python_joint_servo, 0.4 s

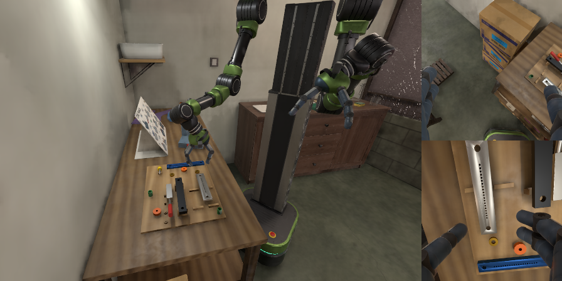R joints 1 22 63 30 -112 43, 559 -171 137, 7 6 -100, 75 -66 1, 60, tips 0 -39 146, 12 38 146, -12 38 146. L joints 18 -2 138 52 -104 85, 502 241 431, 64 0 -77, 0 -100 0, 126, tips 0 75 145, 12 -74 147, -12 -74 147. Torso joints 819. Base. Camera 1124 301 618, -72 -52 -45, -60 80 2
right.servo_j([0.022, 0.381, 1.108, 0.524, -1.948, 0.745])
right.gripper.move(0.060)
right.move_thumb(0.000, -0.039, 0.146)
right.move_index(0.012, 0.038, 0.146)
right.move_middle(-0.012, 0.038, 0.146)
left.servo_j([0.314, -0.034, 2.408, 0.899, -1.811, 1.488])
left.gripper.move(0.126)
left.move_thumb(0.000, 0.075, 0.145)
left.move_index(0.012, -0.074, 0.147)
left.move_middle(-0.012, -0.074, 0.147)
torso.move(0.819)
base.move(0.000, 0.000, 0.000)

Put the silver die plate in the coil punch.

right.servo_j([0.005, 0.432, 1.042, 0.536, -1.939, 0.737])
right.move_index(0.012, 0.039, 0.146)
right.move_middle(-0.012, 0.039, 0.146)
left.servo_j([0.315, -0.035, 2.409, 0.901, -1.812, 1.487])
